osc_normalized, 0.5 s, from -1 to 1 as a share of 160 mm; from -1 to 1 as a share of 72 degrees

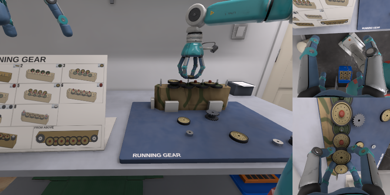R 399 -553 981, 0 2 -100, -5 100 2, 43, tips 0 -28 123, 28 0 123, 0 29 123, -28 0 123. L 415 -52 1112, 0 0 -100, 0 -100 0, 126, tips 0 73 123, 73 0 123, 0 -73 123, -73 0 123. Base. Head -43 21. Camera 145 -63 1077, 68 -64 -36, -68 -73 0

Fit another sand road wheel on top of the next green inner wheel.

[0.000, -0.004, -0.068, 0.000, 0.000, 0.000, 0.55, 0.000, 0.000, 0.000, 0.000, 0.000, 0.000, 0.000, 0.000, 0.000, 0.000, 0.000, 0.000, 0.000, 0.000, 0.000, 0.000, 0.000, 0.000, -1.00, 0.000, 0.000, 0.000, 0.000, 0.000, 0.000, 0.000, 0.000, 0.000, 0.000, 0.000, 0.000, 0.000, 0.000, 0.000, 0.000, 0.000]
